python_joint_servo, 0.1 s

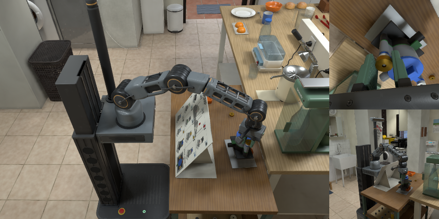R joints 21 53 56 0 71 103, 622 -212 1044, 0 0 -100, -83 55 0, 27. Torso joints 585. Base. Camera 301 -969 1964, -4 73 -69, 100 2 -4
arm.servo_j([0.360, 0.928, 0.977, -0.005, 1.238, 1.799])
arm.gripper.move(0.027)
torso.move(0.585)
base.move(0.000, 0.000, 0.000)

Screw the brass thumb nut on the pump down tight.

arm.servo_j([0.360, 0.918, 0.996, -0.004, 1.219, 2.332])
arm.gripper.move(0.017)
base.move(0.000, 0.000, -0.001)
